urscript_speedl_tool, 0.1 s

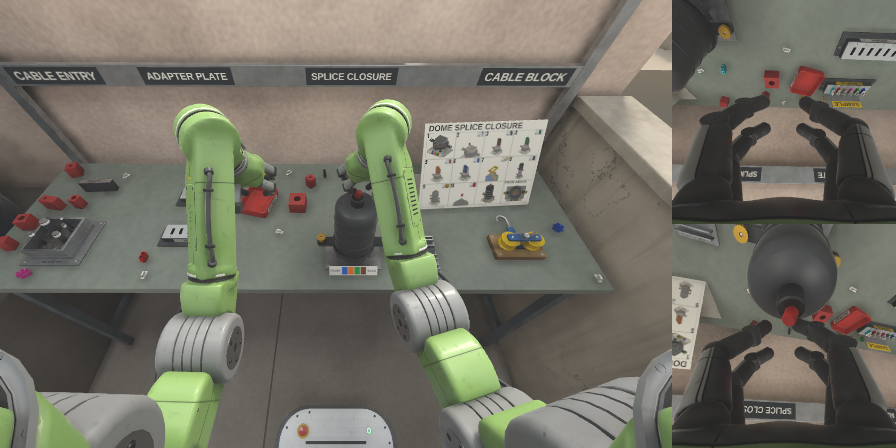R 59 494 516, -8 89 45, -97 4 -26, 21, tips 18 -20 146, 18 17 148, -18 20 146, -18 -21 146. L -188 468 478, 0 87 50, -100 0 0, 32, tips 18 24 147, 18 -24 147, -18 -24 147, -18 24 147. Base. Head 0 52. Camera 1599, 0 79 61, 100 0 0

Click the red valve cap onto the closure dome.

speedl(in_tool([0.002, -0.002, -0.008, 0.00, 0.00, 0.00]), a=5) # right
rq_move(241) # right
set_thumb([0.000, 0.000, 0.000]) # right
set_index([0.000, 0.000, 0.000]) # right
set_middle([0.000, 0.000, 0.000]) # right
set_ring([0.000, 0.000, 0.000]) # right
speedl(in_tool([0.002, 0.002, -0.004, 0.00, 0.00, 0.00]), a=5) # left
rq_move(191) # left
set_thumb([0.000, 0.000, 0.000]) # left
set_index([0.000, 0.000, 0.000]) # left
set_middle([0.000, 0.000, 0.000]) # left
set_ring([0.000, 0.000, 0.000]) # left
set_base([0.000, 0.000, 0.00])
set_head([0.00, 0.00])
